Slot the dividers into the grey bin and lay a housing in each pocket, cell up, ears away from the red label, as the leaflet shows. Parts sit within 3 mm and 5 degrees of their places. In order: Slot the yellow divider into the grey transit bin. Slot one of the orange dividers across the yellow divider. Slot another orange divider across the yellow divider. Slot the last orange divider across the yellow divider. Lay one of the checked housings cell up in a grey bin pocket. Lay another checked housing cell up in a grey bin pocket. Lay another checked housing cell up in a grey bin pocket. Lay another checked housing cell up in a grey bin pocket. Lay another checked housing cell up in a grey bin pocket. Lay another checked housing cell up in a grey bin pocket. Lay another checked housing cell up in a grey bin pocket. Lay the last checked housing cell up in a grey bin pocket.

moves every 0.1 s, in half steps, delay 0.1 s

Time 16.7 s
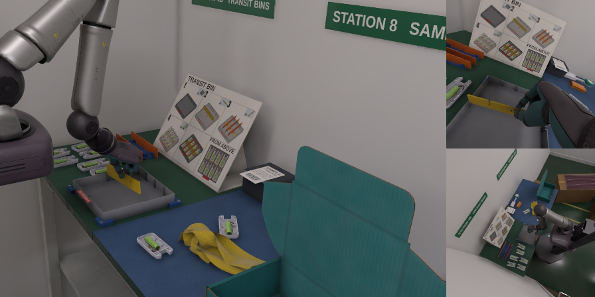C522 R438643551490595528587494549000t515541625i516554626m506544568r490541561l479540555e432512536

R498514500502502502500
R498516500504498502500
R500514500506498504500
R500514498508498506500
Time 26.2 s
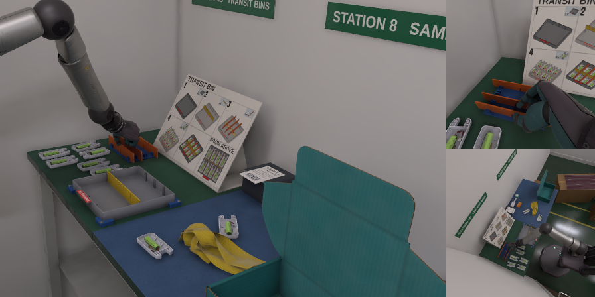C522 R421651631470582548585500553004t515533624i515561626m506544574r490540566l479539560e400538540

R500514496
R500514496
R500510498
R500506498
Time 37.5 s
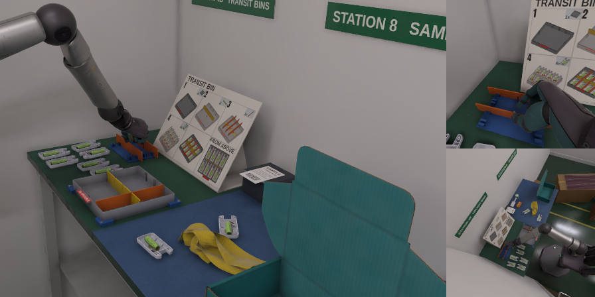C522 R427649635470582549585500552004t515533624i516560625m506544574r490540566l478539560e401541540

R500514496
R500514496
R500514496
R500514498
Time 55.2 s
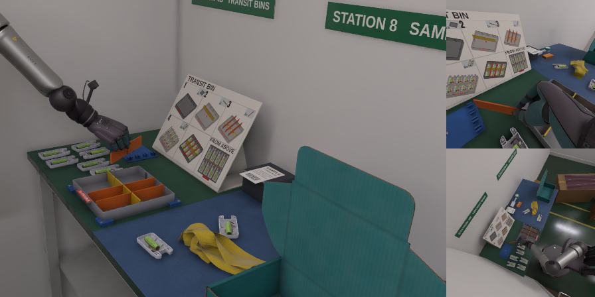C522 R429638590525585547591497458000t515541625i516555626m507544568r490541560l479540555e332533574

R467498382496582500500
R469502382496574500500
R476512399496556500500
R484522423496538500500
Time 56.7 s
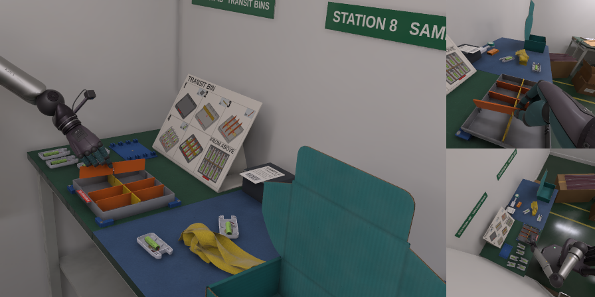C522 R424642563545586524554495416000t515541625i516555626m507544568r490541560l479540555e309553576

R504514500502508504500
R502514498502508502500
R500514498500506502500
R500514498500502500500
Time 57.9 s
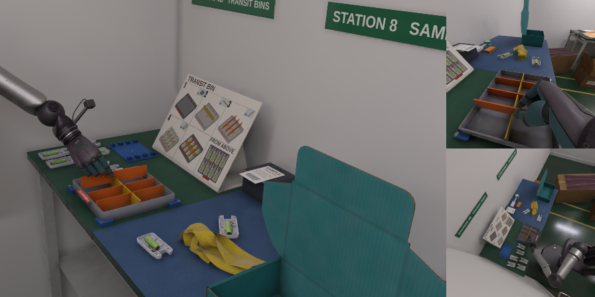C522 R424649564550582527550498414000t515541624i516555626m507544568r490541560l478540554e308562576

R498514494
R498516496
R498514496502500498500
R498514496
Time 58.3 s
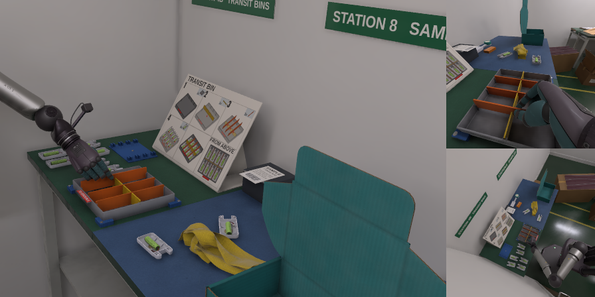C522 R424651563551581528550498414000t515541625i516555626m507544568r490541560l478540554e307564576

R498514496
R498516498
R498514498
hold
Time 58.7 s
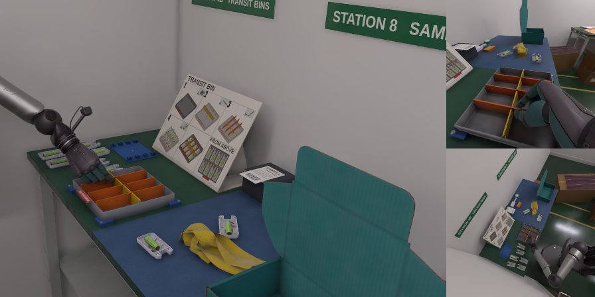C522 R424654563552581528550498414000t515541625i516555626m507544568r490541560l478540554e306568576

hold
hold
R500498498
Rt500506498
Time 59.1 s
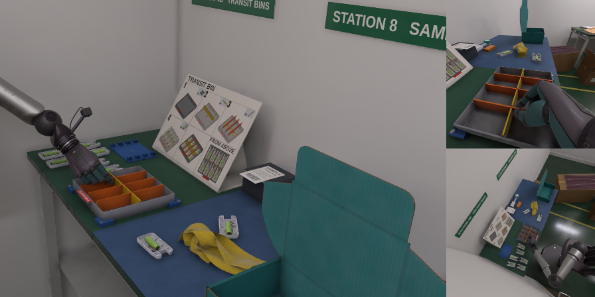C522 R423654563552581528550498414000t516541624i516555626m507544568r490541560l478540554e306568576

hold
hold
Rt500504499i501496499
Rt500501500i500499500
Rt500498500i500501500
Rt500496500i499504500
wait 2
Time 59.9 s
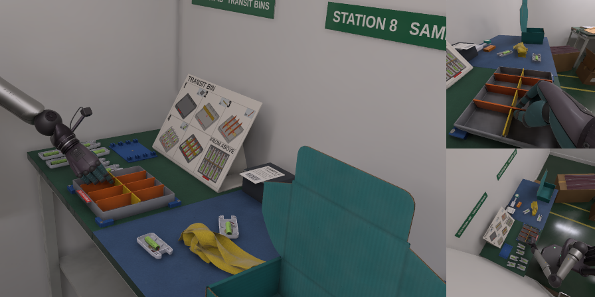C522 R423654564552581528550498414000t515539625i516556626m507544568r490541560l478540554e306568576

Ri500501500
hold
R500492496
R502468496
R509444483502500498500
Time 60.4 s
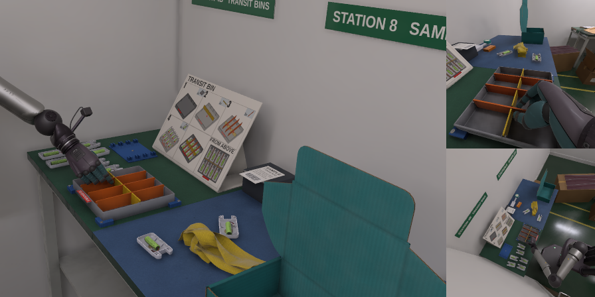C522 R423654563552581528550498414000t515537625i516559626m507544568r490541560l478540554e306567576

R529432448508498492500t500498500m500500502r500500502l500500502
R551438405511498481500r500500503l501499503
R567460372514498471500l501498503
R576480357512498465500m500500502r500500502l501499503
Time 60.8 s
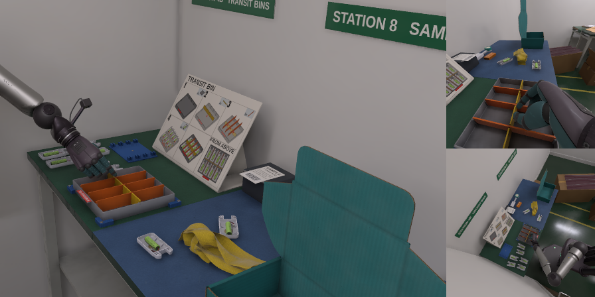C522 R430643553557575533551499414001t515535625i516559626m507544570r490541563l479539557e315557578

R580492351502498468500r500500502l500500502e637528512
R582496351493498476500m499500502r500500502e642542504
R582498351483500485500m499500502l500500501e640550496
R584498355478502497500m500500502r500499501e645534484
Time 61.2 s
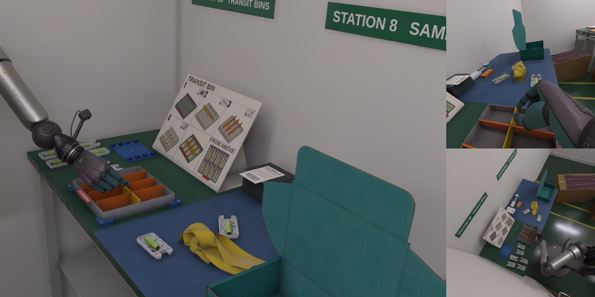C522 R442642533567567533551491415001t515535625i516559626m506544571r490541565l478539559e332560579

R586498357471504518500m500500502r500499501
R586496361468504540500
R583494369469504560500m500500501
R579494379472502574500
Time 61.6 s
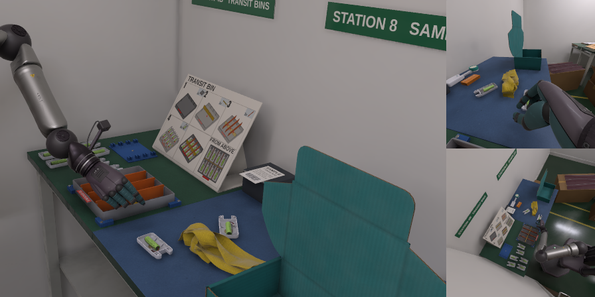C522 R458643508556581519552484416001t515535625i516559626m506544574r490540566l478539559e367553571

R576496387477500581500
R574502392481498581500
R572520400486498575500
R561540412492498563500
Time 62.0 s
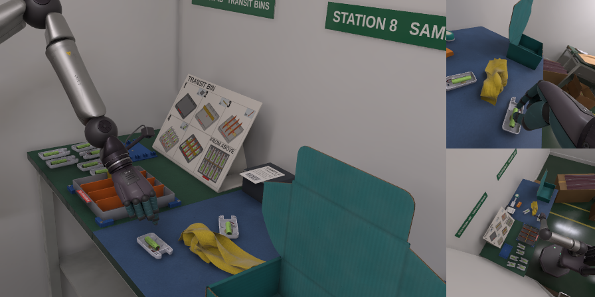C522 R467645492521597509555496417001t515535625i516559626m506544574r490540566l479539559e389533550

R541556442494498542500
R518556469497498524500
R504540492
hold
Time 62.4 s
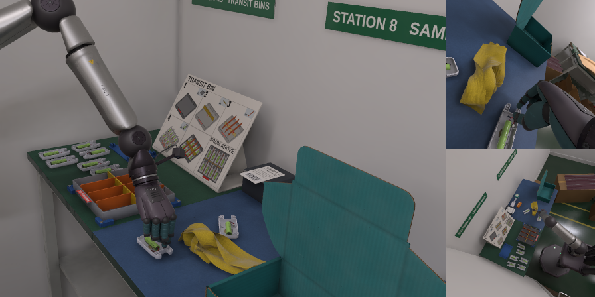C522 R473653483497600506556507418001t515535625i516559626m506544574r490540566l478539559e405531526

hold
R498502498
hold
hold
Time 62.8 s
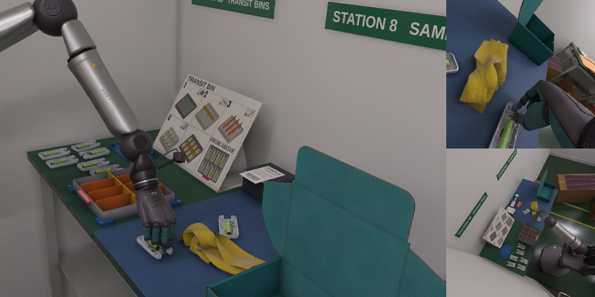C522 R473655483496600506556507418001t515535625i516559626m506544574r490540566l478539559e406533525

hold
hold
R496500500
hold
hold
R498498500
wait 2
R498500500
R500504500
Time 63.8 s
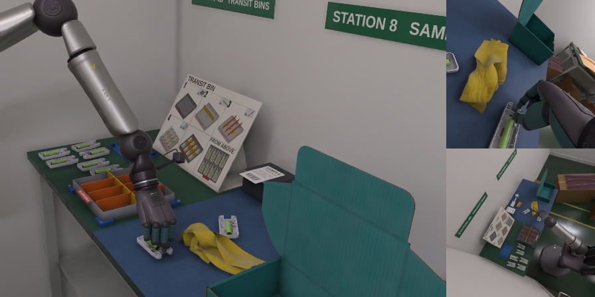C522 R472655483496600506556507418001t515535625i516559626m506544574r490540566l479539559e406533525

R500510498500502500500
R500512498
R500514498
R500512500
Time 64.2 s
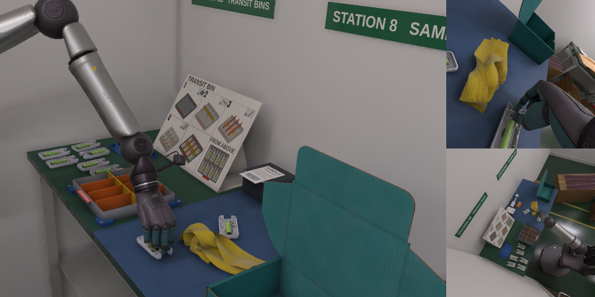C522 R473657483496600506555507417001t515535625i516559626m506544574r490540566l478539559e406534526

R498514500
R498512500
hold
hold
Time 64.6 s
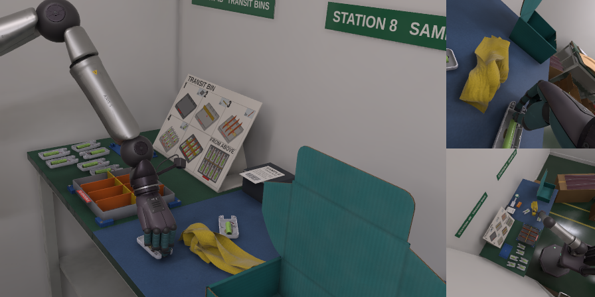C522 R473659483496600506555507417001t515535625i516559626m506544574r490540566l478539559e407536526

hold
Rt500501500i501494500
hold
Ri501493500
Rt500503499i500497498
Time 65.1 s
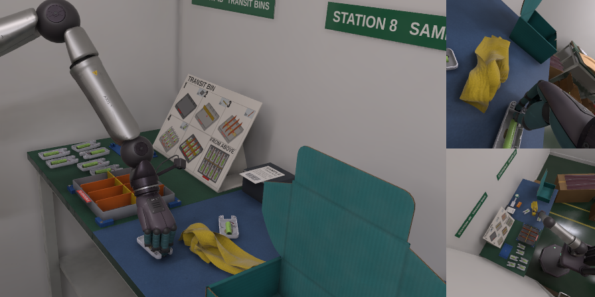C522 R473659483496600506555507417000t515536625i517554626m506544574r490540566l478539559e407537526

R498500498t501507498i501494497m500500498r500500498l500501498
R498488498t501508498m500500497r500500497l501500497
R498472498i501495499m500500497l501501497
R500448498m500500497r500500497l501501497
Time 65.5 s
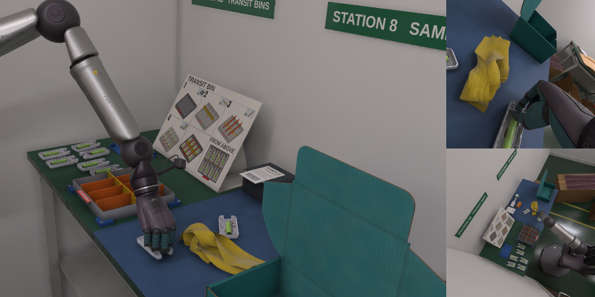C522 R473659483496600506555507417000t515538624i517552624m506544572r490540563l479539557e407537526

R498430498i501494498m500500497r500500497e481442483
R498426500i501493497m500500497l500500498
R498434500t501507498m500500497r500500497l500500498
R498456500
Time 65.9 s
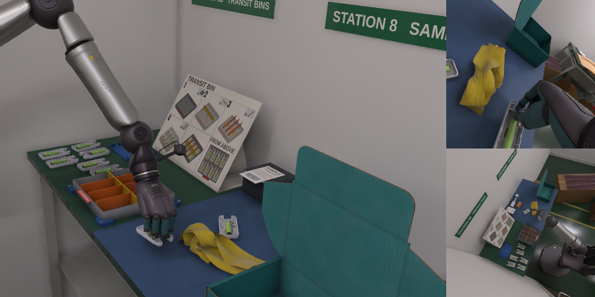C522 R473648483496600506555507417000t515538624i517551625m506544568r490540560l479540554e404529524

Ri501494498m500500497r500501498l500501498
hold
hold
Rm500501499r500501499l500501499
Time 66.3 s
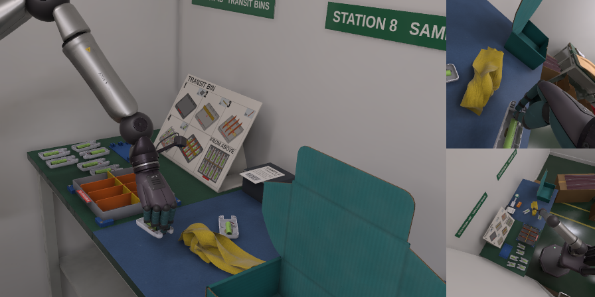C522 R473645483496600506555507417000t515538624i517551625m506545565r490541558l478541552e403524523

hold
R494492506500494500500
R485482523500484500500
R473474546500466500500
R458478571498448498500
R449486585498432496500
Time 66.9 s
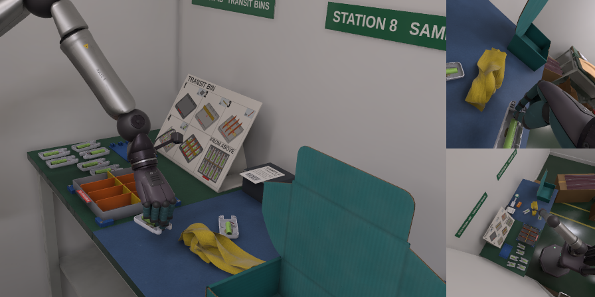C522 R471643486496600505561507421000t515538624i517551625m506545564r490542557l478542552e400522524

R445494591498424496500
R445498589500420496500
R449498585500418496500
R449498583500418496500
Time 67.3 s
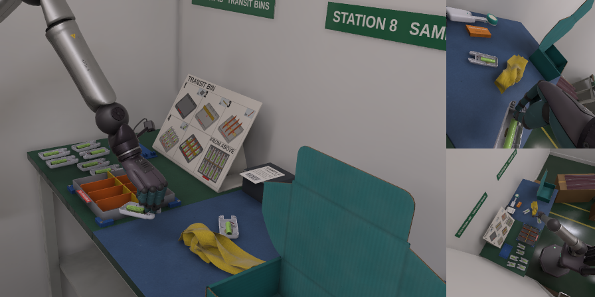C522 R463641500496600502587505451000t515538624i517551625m506545564r490542557l478542552e393516531

R451498581502418496500e477490523
R449498583502418496500e481492519
R447500585502418496500
R445500589502420496500
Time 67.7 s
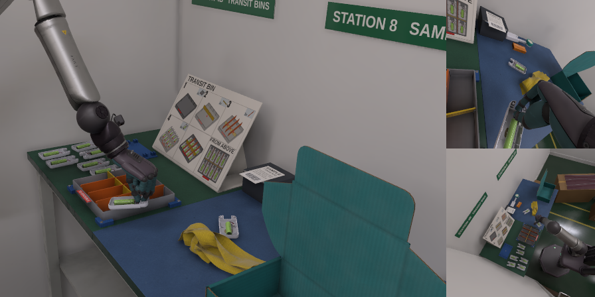C522 R456641513498600501600502494000t515538624i517551625m506545564r490542557l478542552e389514535

R443502591502424496500
R449508585504436498500
R458518569504454498500
R471522546502472500500
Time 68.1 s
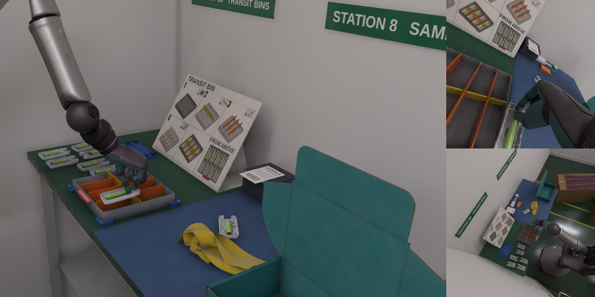C522 R447641527500600500593500536000t515538624i517551625m506545564r490542557l478542552e386513538

R483518523
hold
hold
hold
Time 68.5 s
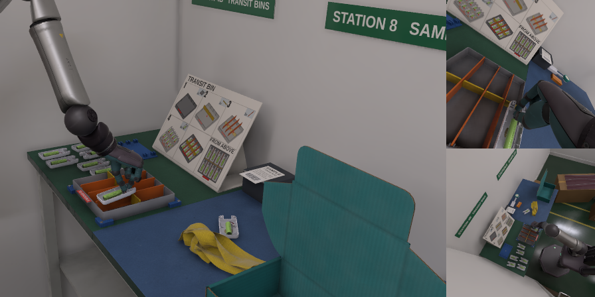C522 R443644533500600501588500547000t515538624i517551625m506545564r490542557l478542552e386516540

hold
R500508500
R500516500502500498500
R500528500
R500534500e513540521
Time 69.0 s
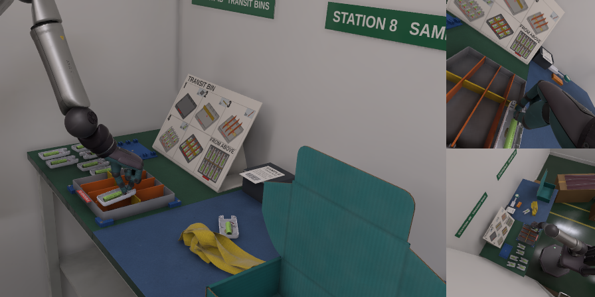C522 R443646534500600502588499547000t515538624i517551625m506545564r490542557l478542552e387517540

R500540500e513544521
R500542500e513546521
R498542500504502496500
R500538498509502487500
